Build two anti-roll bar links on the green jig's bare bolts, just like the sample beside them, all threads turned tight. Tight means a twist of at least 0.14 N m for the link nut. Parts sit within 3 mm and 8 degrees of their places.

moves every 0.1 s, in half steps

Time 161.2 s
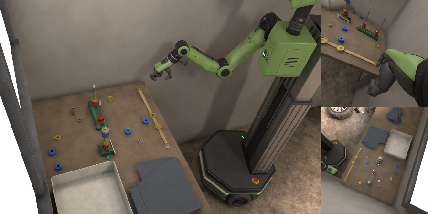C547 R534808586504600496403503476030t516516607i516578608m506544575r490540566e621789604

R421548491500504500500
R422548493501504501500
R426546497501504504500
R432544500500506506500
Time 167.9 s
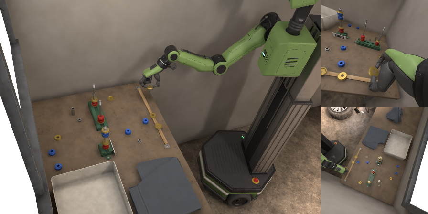C547 R521803565503597478401500485016t517525607i517568608m506544568r490541560e611778596

hold
hold
B501500503
B505500512
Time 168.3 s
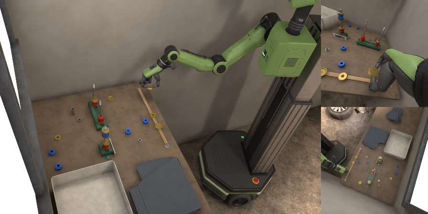C547 R521803564503597478401500485016t517525607i517567608m506544568r490541560e611778596

B510500526
R499502496 B515501541
B520501554
B524501563
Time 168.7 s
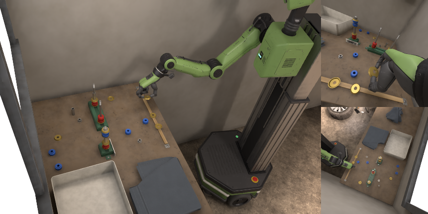C547 R517803541506597478404500472016t517525607i517567608m506544568r490541560e604778586

B527502570
R499500499 B529502576
R500500497 B531502579
R500500497500500500500 B530502577
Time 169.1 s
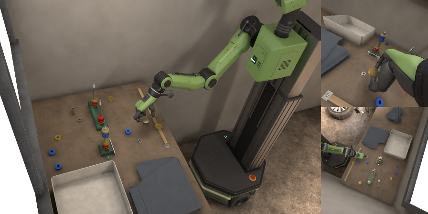C547 R517803502511597480412500452016t517525607i517567608m506544568r490541560e593777565

R501500499 B529502576
B527502570
B524502562
B520501552
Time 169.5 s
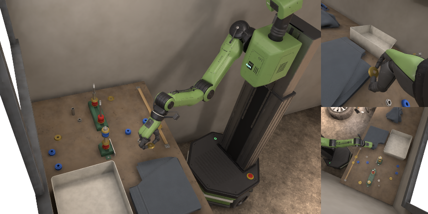C547 R525803466515597483423500436016t517525607i517567608m506544568r490541560e587777543

R500500503 B515501539
B511501527
R501498504 B505500513
R500498503
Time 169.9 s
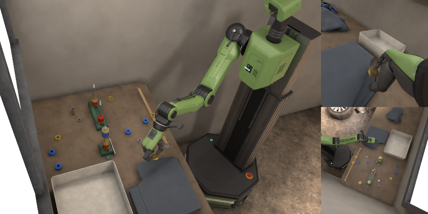C547 R529803455516597484428500431016t517525607i517567608m506544568r490541560e586778533

R500498503
hold
hold
hold
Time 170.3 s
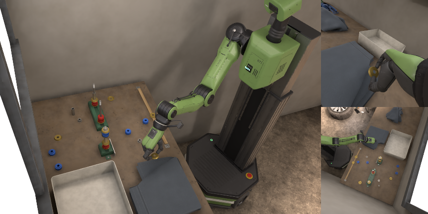C547 R529803456515597483427500431016t517525607i517567608m506544568r490541560e586778534

R483492514500506500500
R463484531500512500500
R440476548501520499500
R431474558501524499500
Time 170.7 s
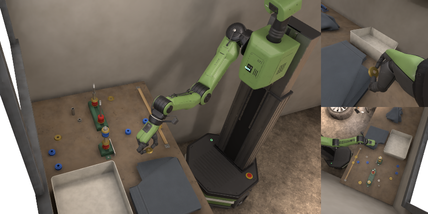C547 R521800463514597483421501439016t517525607i517567608m506544568r490541560e582777536

R425470563503526500500
R422468566501528501500
R421466568501528501500
R422468569500528500500
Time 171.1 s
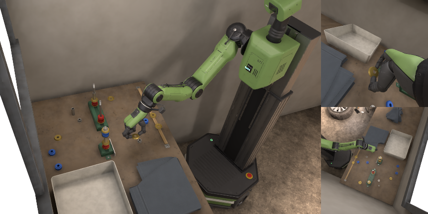C547 R504793476510598481410501456016t517525607i517567608m506544568r490541560e572775542

R423470570500528500500
R423468570501528501500
R425470572501526501500
R425470572501526501500
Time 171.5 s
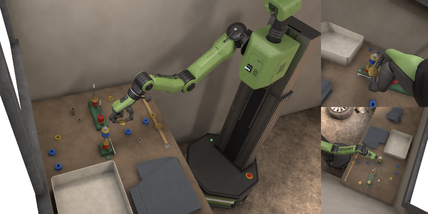C547 R489787490506598480403500474016t517525607i517567608m506544568r490541560e563770548

R425472572500526500500
R425474572499526501500
R426480576500526503500
R428486578500524503500
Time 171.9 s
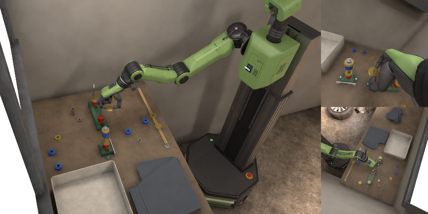C547 R473782505501598479400500492016t517525607i517567607m506544568r490541560e555764555

R436498572499522501500
R449510562499520499500
R466516545499514499500
R480514528500510500500
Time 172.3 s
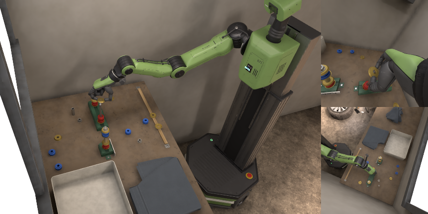C547 R463784516499598478400500505016t517525607i517567607m506544568r490541560e550759560

R491510514
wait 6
R500500500
hold
hold
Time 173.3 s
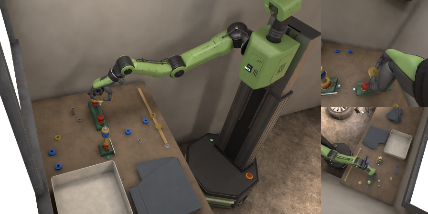C547 R462785517499598478400500506016t517525607i517567607m506544568r490541560e549759561

R499502501501498499500
R499504501504496499500
R500504500504496499500
R500504500504496499500
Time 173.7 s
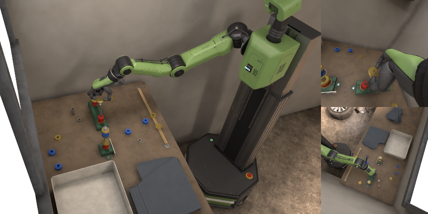C547 R462786518500598480400501504016t517525607i517567607m506544568r490541560e549758561

R500504500504496499500
R501504501504496499500
R501506501504496499500
R499506501
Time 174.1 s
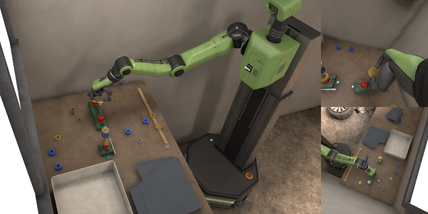C547 R462787518502598483400502501016t517525607i517567607m506544568r490541560e549758561

R500510500
R500514500500502500500
R501518501494508500500
R500518500489514500500
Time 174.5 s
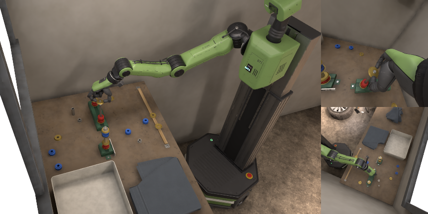C547 R462789518502598481400502503016t517525607i517567607m506544568r490541560e549759561

R501524501484520501500
R501532501480524503500
R503538500477526503500t501503498i501497499
R503536500479522504500
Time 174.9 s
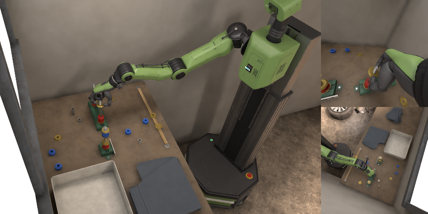C547 R462795518496595469402502519016t517525607i517567607m506544568r490541560e552765564

R501532501484516504500
R500532500492508503500
R499548499496502501500
R499568499
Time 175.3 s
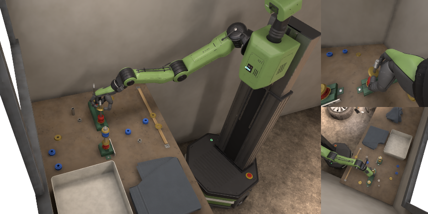C547 R462803517492592462403502526016t517525606i518568607m506544568r490541560e554770566

R499568499500498500500
R500554500
R500530500
hold
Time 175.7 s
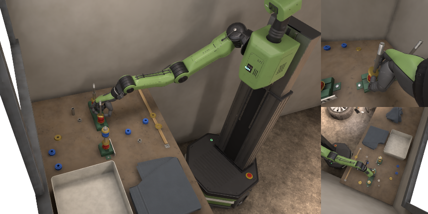C547 R462814517492592462403502525015t517525606i518568608m506544568r490541560e556772565

R497500500
hold
hold
Rt500502499i500497499
R499500499500500500500t500501500i500499500
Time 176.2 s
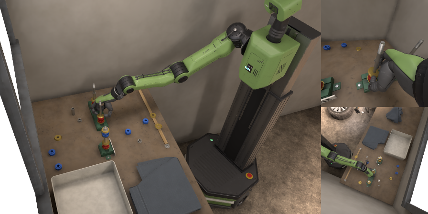C547 R462814517492592462403502525016t517525606i518568608m506544568r490541560e556772565

Rt500499500i500501500
R500500503t500498500i500502500
R504498521503506494500t500496501i500504500
R513498544506510492500t500495501i500505500
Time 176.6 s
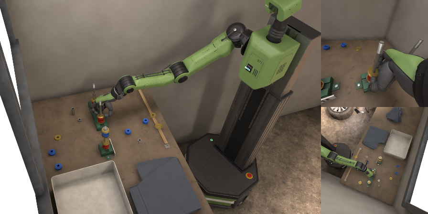C547 R463814519493592462404503526019t517523607i518570608m506544568r490541560e556772566

R524496561506514494500t497491501i499508500m500500503r500499503
R537500568506516497500t498494500m500500505r500499504
R538502564503514500500t499497500m500500505r500499505
R535508555501512501500t501500499i499501500m500500504
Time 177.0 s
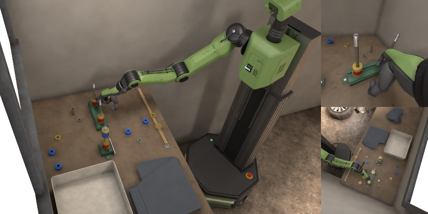C547 R468813532491594466407504536030t515516607i517577608m506544572r490540564e560780577

R524520561499514504500r500500502
R511530571497518506500
R500538582496522507500r500500501
R493540589496524507500
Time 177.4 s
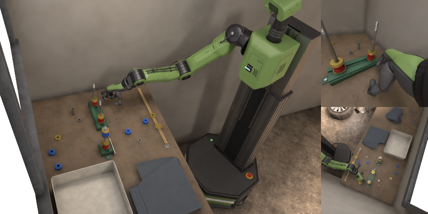C547 R471819547483593466412501548029t516516607i516578608m506544574r490540566e565786589

R493536583494524506500
R493530572496520504500
R496522552497514503500
R496514535499510501500
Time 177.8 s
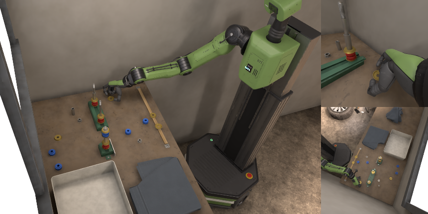C547 R469825561475591466420500560029t516516607i516578608m506544574r490540566e567787599

hold
hold
R500500500
hold
hold
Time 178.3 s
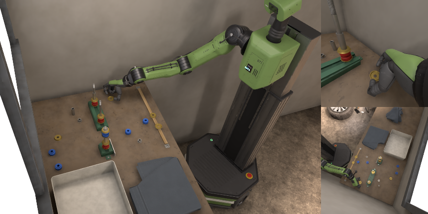C547 R469826563474591467421500561029t516516607i516578608m506544574r490540566e567787600

R501510501500498500500
R503520503
R503524503500498500500
R501518501500498500500
